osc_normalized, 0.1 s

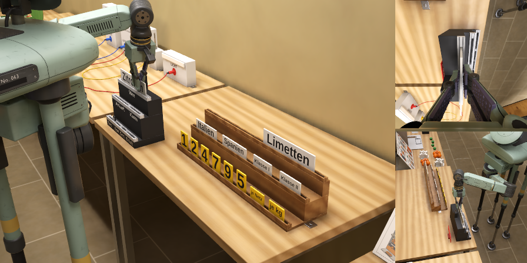R 644 123 998, 9 23 -97, -92 40 1, 8. Base. Camera -468 -918 1523, 73 53 -43, 57 -82 -4

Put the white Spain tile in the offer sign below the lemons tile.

[0.000, 0.000, 0.025, 0.000, 0.000, 0.000, 0.85, 0.000, 0.000, 0.000]
